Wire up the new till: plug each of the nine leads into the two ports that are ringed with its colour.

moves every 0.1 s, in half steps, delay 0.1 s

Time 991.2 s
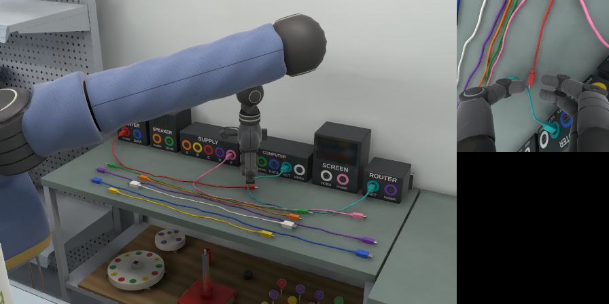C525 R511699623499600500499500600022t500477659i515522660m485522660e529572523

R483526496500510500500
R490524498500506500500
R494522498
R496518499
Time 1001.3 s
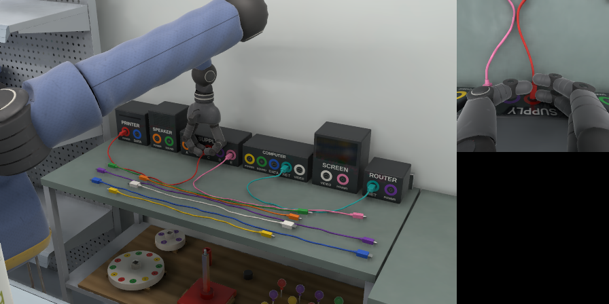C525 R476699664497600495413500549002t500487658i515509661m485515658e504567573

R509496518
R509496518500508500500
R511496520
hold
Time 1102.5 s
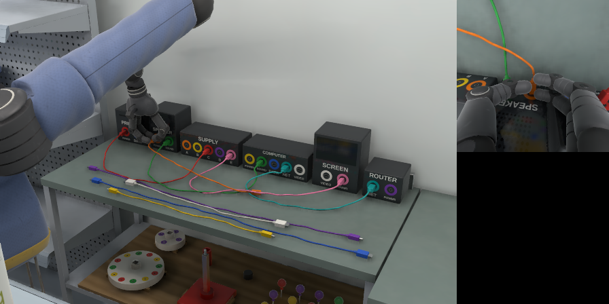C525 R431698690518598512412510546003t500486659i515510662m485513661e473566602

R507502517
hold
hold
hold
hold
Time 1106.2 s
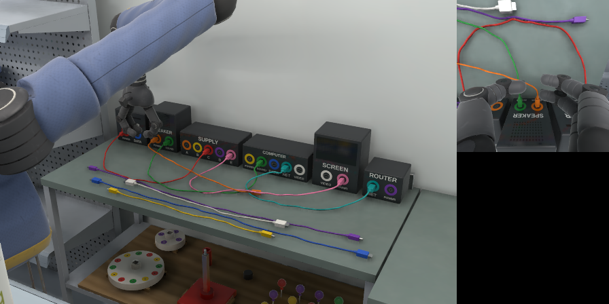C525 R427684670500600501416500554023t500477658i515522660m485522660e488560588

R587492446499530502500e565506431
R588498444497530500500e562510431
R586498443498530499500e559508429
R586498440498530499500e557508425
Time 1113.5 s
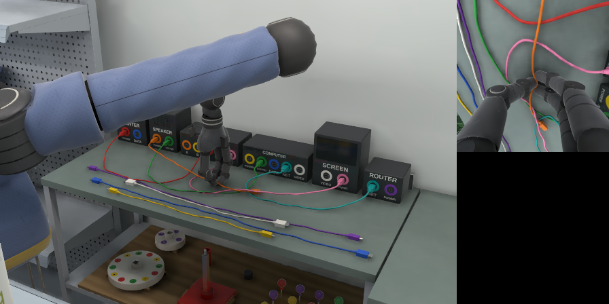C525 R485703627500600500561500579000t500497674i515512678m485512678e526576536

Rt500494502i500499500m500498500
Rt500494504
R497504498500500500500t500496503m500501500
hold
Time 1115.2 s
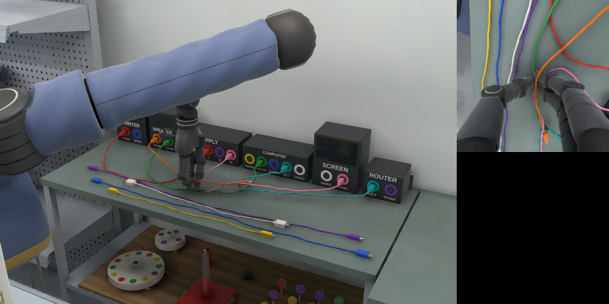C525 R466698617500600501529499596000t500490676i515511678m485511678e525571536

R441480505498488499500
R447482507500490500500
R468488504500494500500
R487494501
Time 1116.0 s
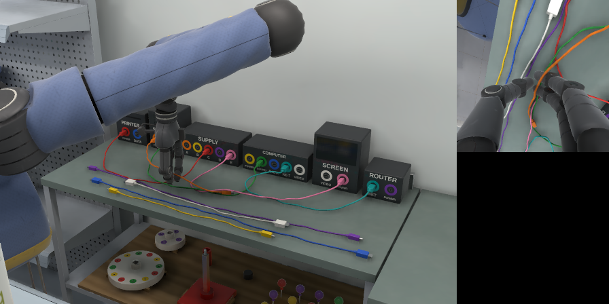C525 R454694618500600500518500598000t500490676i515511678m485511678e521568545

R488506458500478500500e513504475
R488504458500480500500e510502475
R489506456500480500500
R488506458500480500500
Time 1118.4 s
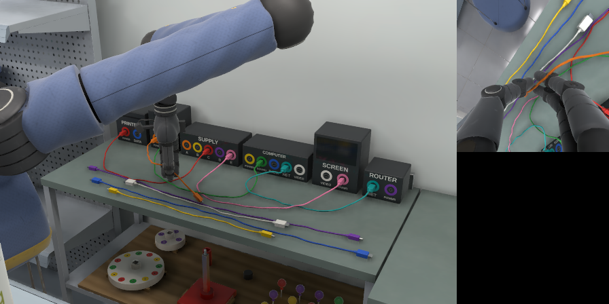C525 R456683606500600500492500600000t500490676i515511678m485510678e524559531

R543480540500508500500e500496493
R546486542500510500500
R548488543501510498500
R548488543501510498500
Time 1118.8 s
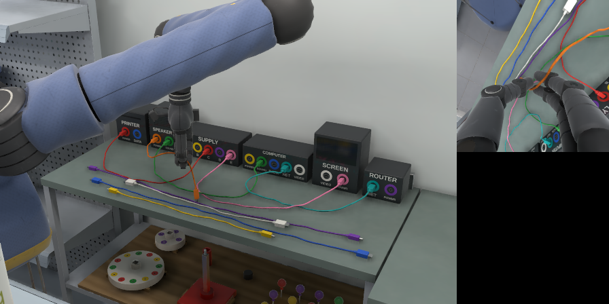C525 R465679614499600500499500600000t500490676i515511678m485510678e523558530

R546488542501508498500
R541488539501508498500e497498508
R524492524
hold
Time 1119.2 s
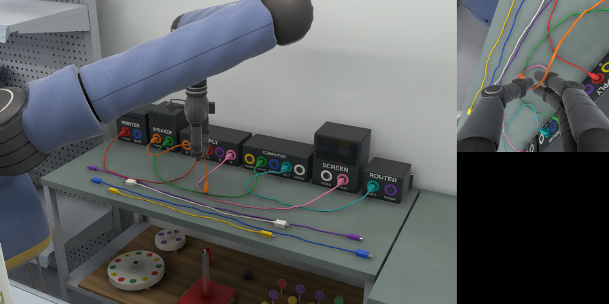C525 R475677623499600500505500600000t500490676i515511678m485510678e523558531

R498498499
hold
hold
hold
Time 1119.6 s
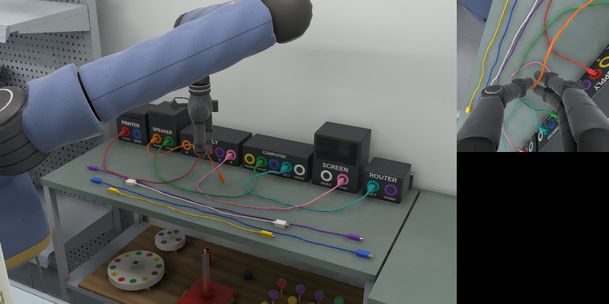C525 R477677624500600501506499600000t500490676i515511678m485510678e523557531

hold
hold
hold
hold
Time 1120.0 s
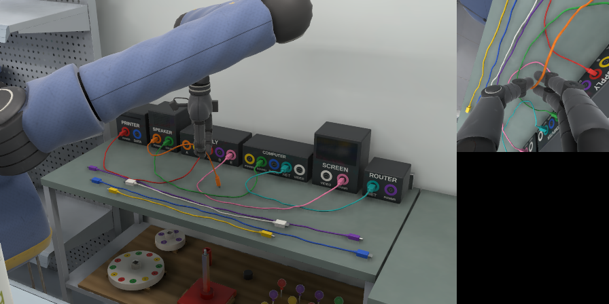C525 R477677624500600501506499600000t500490676i515511678m485510678e523557531

hold
hold
hold
hold
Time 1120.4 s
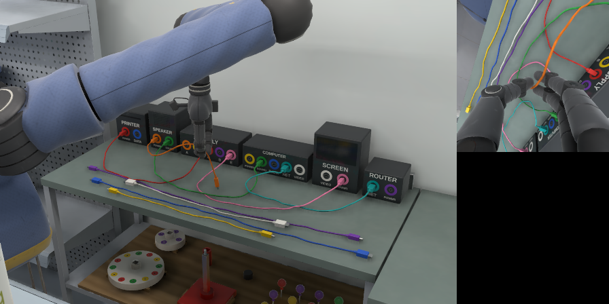C525 R477677624500600501506499600000t500490676i515511678m485510678e523557531

hold
hold
R518500510500504500500
R537502521500508500500
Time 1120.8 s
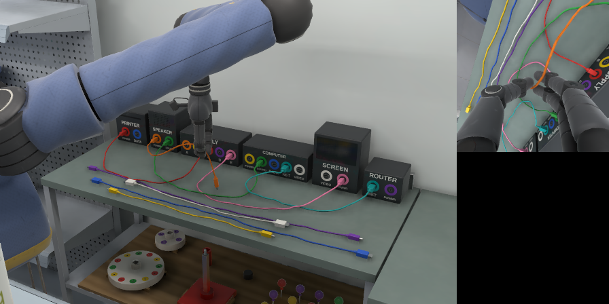C525 R477677624500600501506499600000t500490676i515511678m485510678e523557531

R548502526500508500500
R548502526500508500500
R544504524500508500500e500508507
R538510522500506497500
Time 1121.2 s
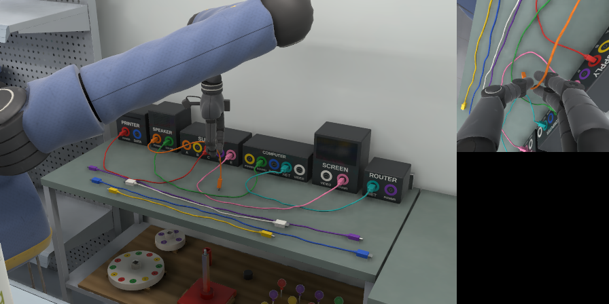C525 R486678629499600500511500599000t500490676i515511678m485510678e523560532

R521516515501504498500
R504526508
R493530503501502498500
R486528502
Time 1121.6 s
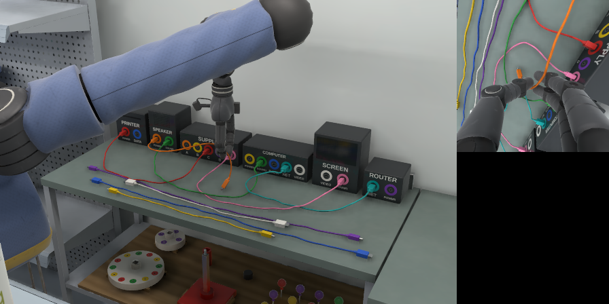C525 R492682632499600500515500599000t500490676i515511678m485510678e523562534

R475526504500502500500
R468524504500502500500
R468522504e496514519
R468522504501502498500e496512519
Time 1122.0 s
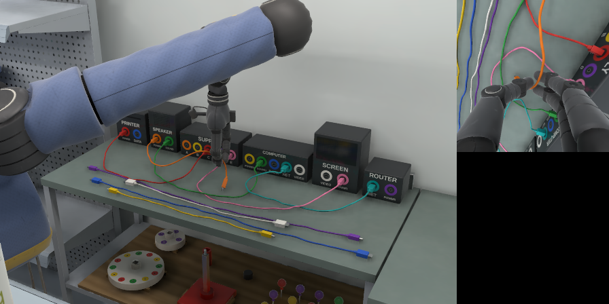C525 R488688633500600500516500599000t500490676i515511678m485510678e523566537

R469524503500504500500
R469524503
R472524502
R473522503
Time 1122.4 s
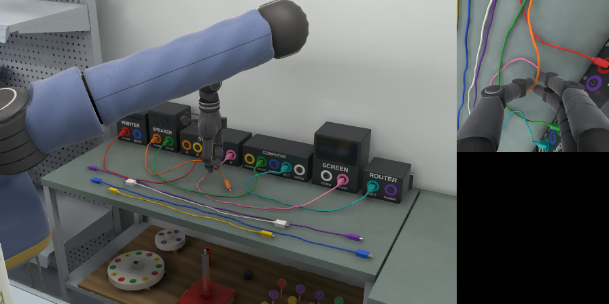C525 R482694634500600500518500598000t500490676i515511678m485510678e523568541

R474520502
R476520500
R484512499
hold
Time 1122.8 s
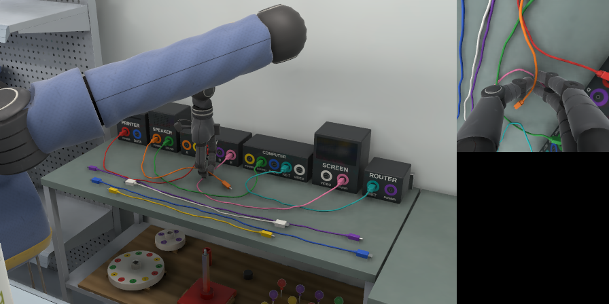C525 R477699634500600500518500598000t500490676i515511678m485510678e522572545

hold
hold
Rt500484501i500514500m500512500
Rt500479501i500514499m500514500
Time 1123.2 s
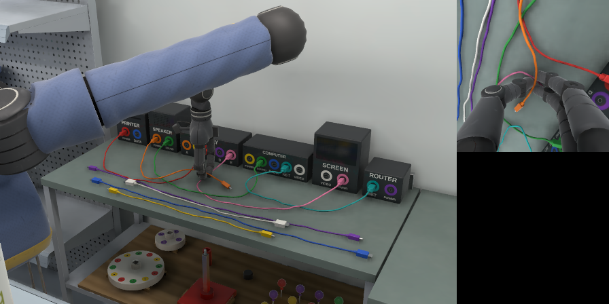C525 R476700634500600500518500598000t500490676i515511678m485510678e522572545

Rt500479500i500515499m500515500
Ri500513500m500514500
hold
hold
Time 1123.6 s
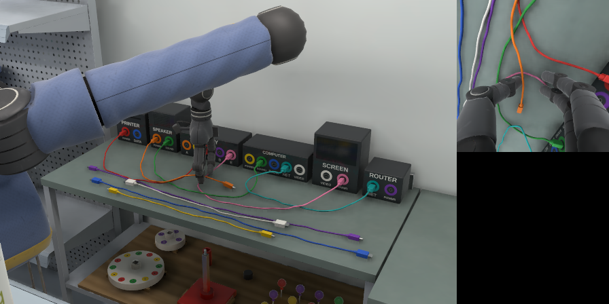C525 R476700634500600500518500598037t500467677i515528678m485527678e522572545

Ri500502500
hold
hold
Rt500474500
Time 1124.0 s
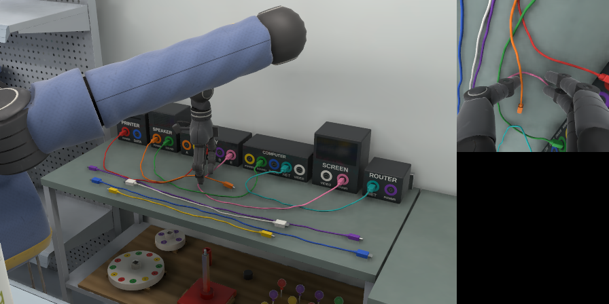C525 R476700634500600500518500598044t500466676i515533678m485532678e522572545

hold
hold
hold
hold
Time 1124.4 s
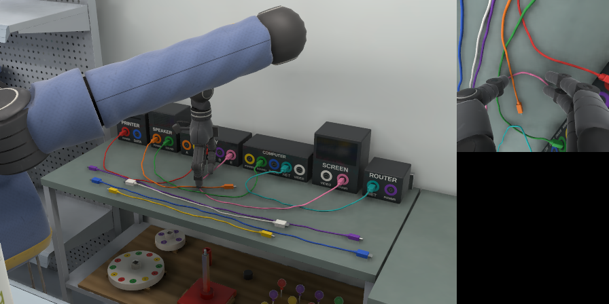C525 R476700634500600500518500598069t500441677i515533678m485532678e522572545

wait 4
R501480496
R507464490e501480484
R511454488e503472475
R509458487
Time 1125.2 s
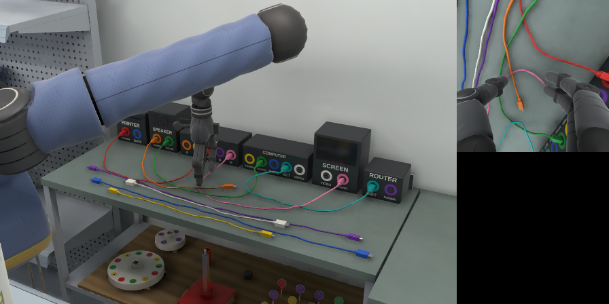C525 R477696633500600500518500598070t500440676i515533678m485532678e522570543

R505474493
R498490499
hold
hold
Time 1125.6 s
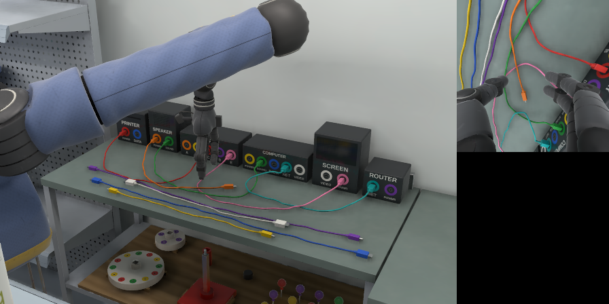C525 R479691632500600500518500598070t500440676i515533678m485532678e522567540

R521494488500490500500t500506500i500510494m500510494
R546494476501478498500t500513498i500502482m500502482
R563502466501472498500t500513497i500499484m500500484e518500449
R563518466500472500500t500512492i500494490m500494490e516506455
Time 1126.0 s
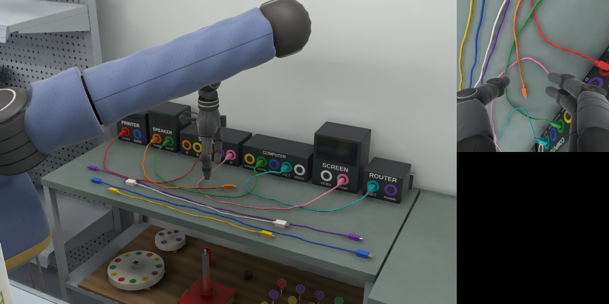C525 R484690629500600500510500599067t500446676i515536670m485536670e524566536

R553534473500480500500t500512488i500491497m500491497
R537544482498490499500t500512486i500494499m500493499
R519530491498496499500t500510491i500494500m500495500
Rt500507496i500495500m500495500
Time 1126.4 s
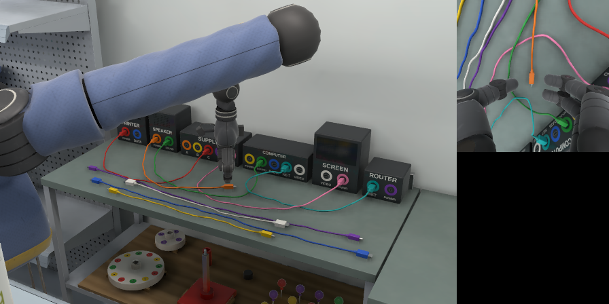C525 R495697624499600500495500600041t500464663i515527660m485527660e527569529

R496496499501500498500t500505499
R496496499t500505500
Rt500506500
Rt500504499i500499499m500499499
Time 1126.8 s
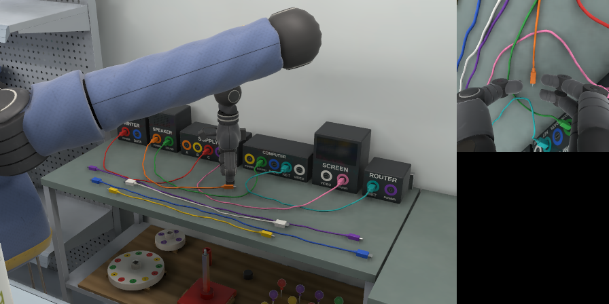C525 R496699623500600500495500600028t500472659i515523660m485522660e527570528

Rt500507497i500495498m500495498
Rt500501499i500498499m500499499
Rt500504499i500496499m500496499
Rt500499502i500502501m500502501
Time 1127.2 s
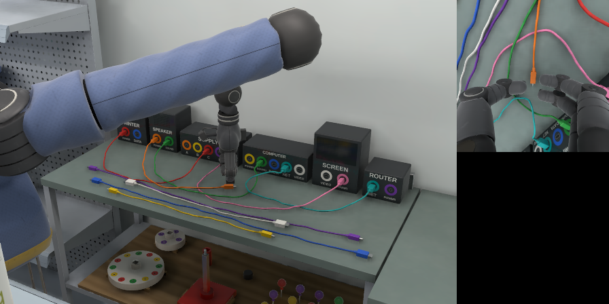C525 R496699623500600500495500600019t500478657i515519659m485519659e527570528

hold
Rt500498501
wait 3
R488508499500496500500
R480520498500490500500
R480526498
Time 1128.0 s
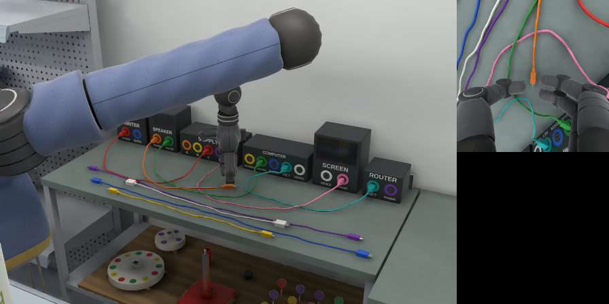C525 R495700623500600500494500600022t500477658i515521660m485521660e527570529

R486526500500494500500
R493524500
R497520498e501512506
R498510499
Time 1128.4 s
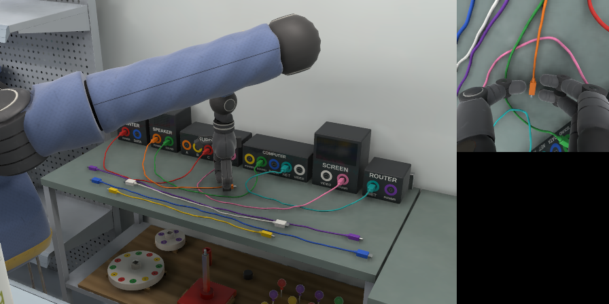C525 R493706623500600500489500599022t500477658i515521660m485521660e528574531

hold
hold
hold
Rt500506500i500495500m500496500
hold
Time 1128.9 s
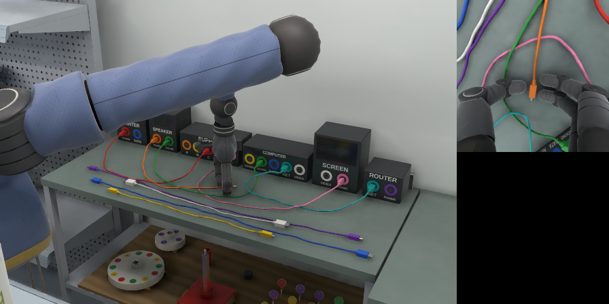C525 R493707623500600500489500599022t500477658i515521660m485521660e527574531

Rt500505500i500495500m500496500
Rt500503500i500495500m500496500
Rt500503500i500495500m500496500
Rt500503500i500495500m500496500
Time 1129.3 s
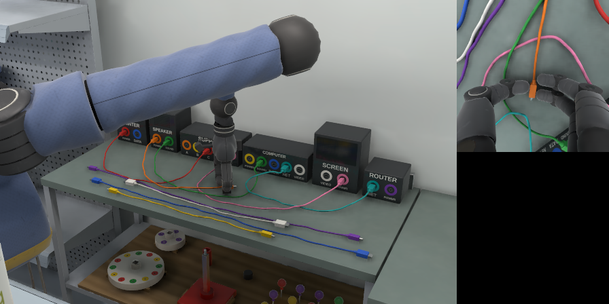C525 R493707623500600500489500599010t500483659i515516660m485517660e527574531

Rt500499500i500495500m500500501
Rt500499500i500500501
Rt500508495i500494496m500493496
Rt500518489i500487492m500485492
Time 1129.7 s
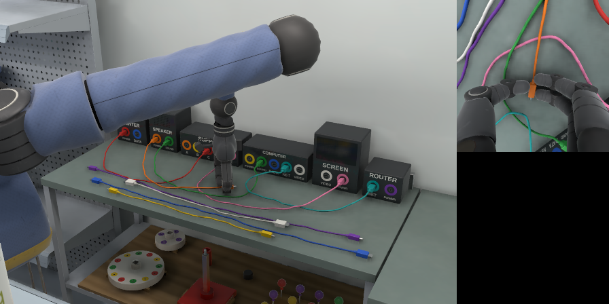C525 R493707623500600500489500599007t500483659i515511660m485515660e527574531

Rt500523484i500482488m500481488
Rt500522485i500482489m500481489
hold
hold
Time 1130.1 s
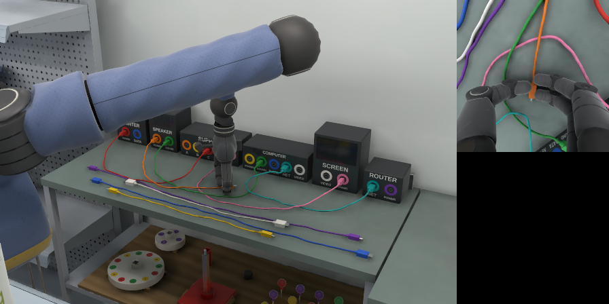C525 R493707623500600500489500599003t500486658i515510659m485514659e527574531

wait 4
R497496500
R497494500
R497490500
R496482499
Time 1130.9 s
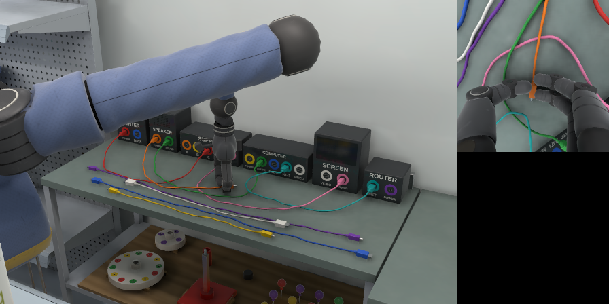C525 R493707623500600500489500599003t500486658i515510660m485514659e527574531

R497474498
R498468499
R497466500
R497466500
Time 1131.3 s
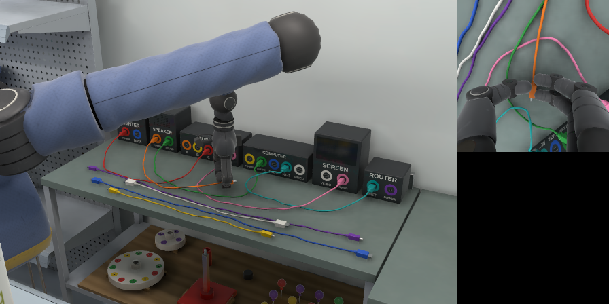C525 R493703623500600500489500599003t500486658i515510660m485514659e527572530

R497472500
hold
hold
hold
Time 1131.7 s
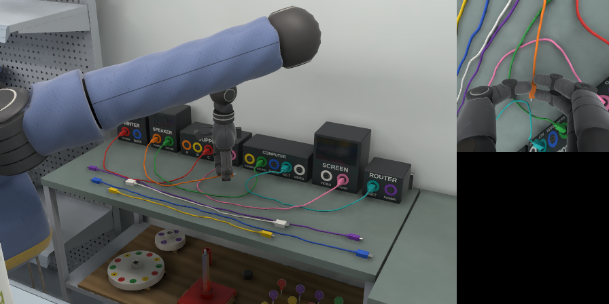C525 R493698623500600500489500599003t500486658i515510660m485514659e527569529

hold
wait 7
R494494501500498500500
R481478516500486500500e490484518
R465464532500474500500
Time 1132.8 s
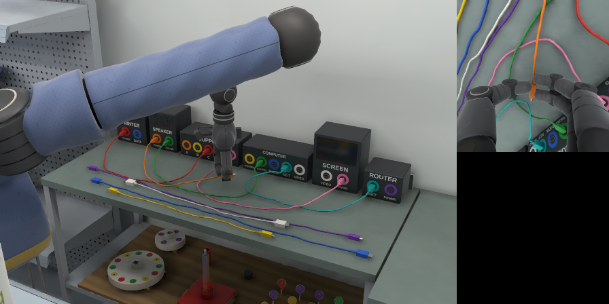C525 R492698623500600500488500599003t500486658i515510660m485514659e527569529

R453458543499466502500
R449464545499464502500
R449472545499462502500e475484553
R447484544498464503500e473486557
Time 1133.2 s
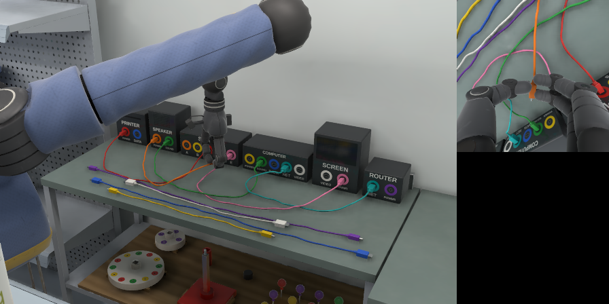C525 R484690631499600500467500594003t500486658i515510660m485514659e522564538

R445490544498464503500e472490558
R445494544500462503500e470494557
R445496544500462503500e470498557
R445498544499464502500e466496559
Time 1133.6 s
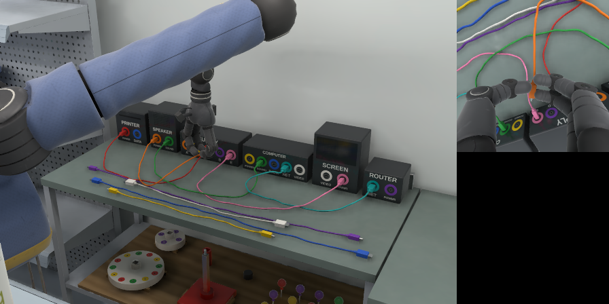C525 R473688641497600498442500582003t500486658i515510660m485514659e516560550

R444500546499464502500
R443504550499464502500
R446514557499464502500
R446524560499466502500e448512578
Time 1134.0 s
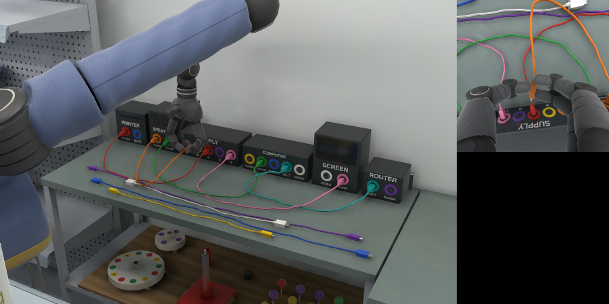C525 R462689651496600496422500563003t500486658i515510660m485514659e508559564

R452532559499472502500
R461530553500478500500
R475520532
hold
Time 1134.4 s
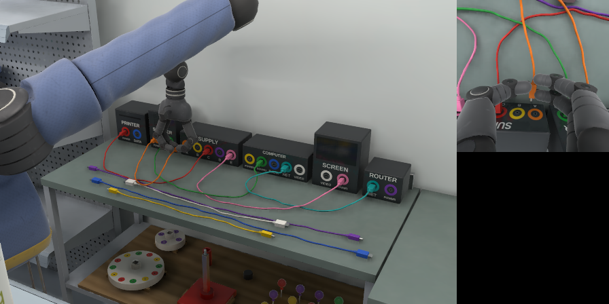C525 R453695663496600493411500545003t500486658i515510660m485514659e498562579

hold
hold
hold
R497498500500498500500
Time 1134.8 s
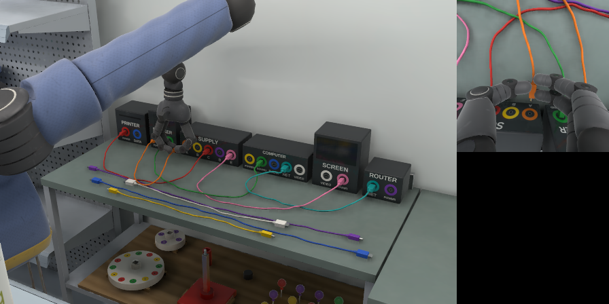C525 R452696664496600494410499544003t500486658i515510660m485514659e497563580

hold
hold
hold
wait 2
R502496511
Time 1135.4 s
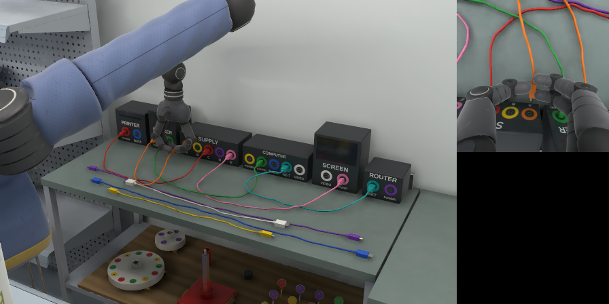C525 R452696664496600494410499543003t500486658i515510660m485514659e497563580

R508494520498502499500
R512494525
R510496524
R508496520
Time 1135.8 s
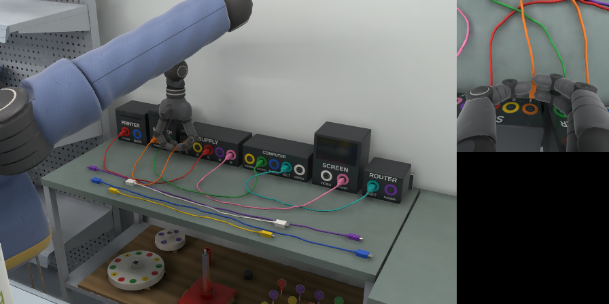C525 R454696668496600493410500544003t500486658i515510660m485514659e495563582

R507498515
R505502511
R503506507
R500508507
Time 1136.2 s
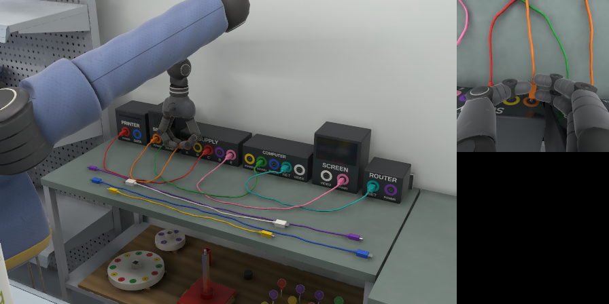C525 R456696671496600493410500544003t500486658i515510660m485514659e494564584

R500506507
R501504506
R500504503
R502502501
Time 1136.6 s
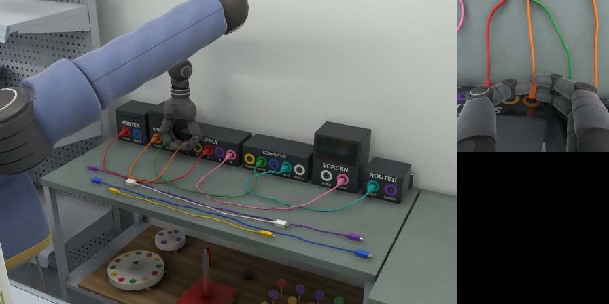C525 R456698673496600493410500544003t500486658i515510660m485514659e493566585

R503498500
R499498502
R494498505500502500500
R498496506
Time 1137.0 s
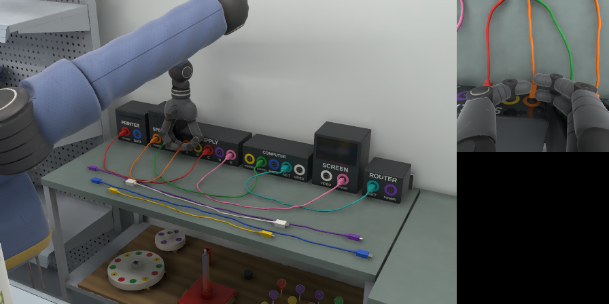C525 R457699673496600493410500544003t500487658i515510660m485514660e493566585

R501496506
R503496507
R504496508e493498507
hold
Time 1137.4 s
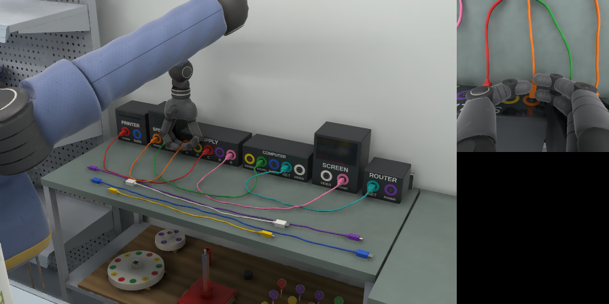C525 R457699674496600493410500544003t500487658i515510660m485514660e493566585

hold
hold
R503496509500502500500
R505496513501502498500
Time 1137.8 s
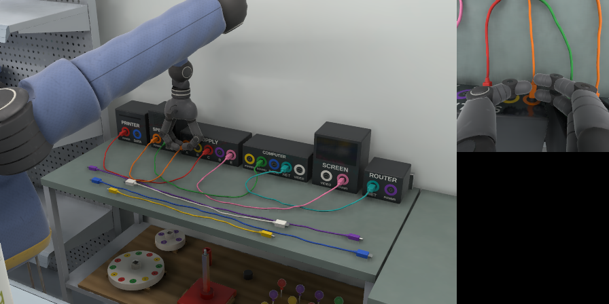C525 R457699674497600494410500544003t500487658i515510660m485514660e493565585

R509496516
R509496519501500498500
R511496520503502500500
R509496518
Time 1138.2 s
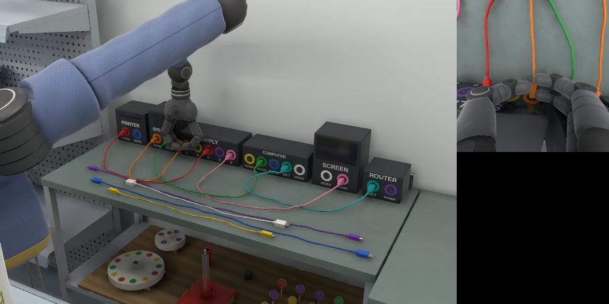C525 R457699675499600497410500543003t500487658i515510660m485514660e493565585

R509494516497504500500
R509494519
hold
hold
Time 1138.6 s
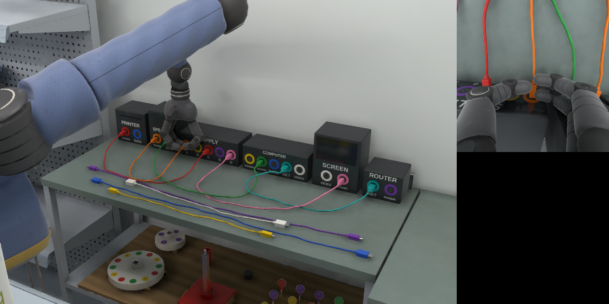C525 R458699675499600498410500543003t500487658i515510660m485514660e493566585

R505494511t500520486i500484490m500482490
R500494503t500509493i500494495m500492495
R499494502t500495499i500507499m500504499
R498494499t500490500i500511500m500508500
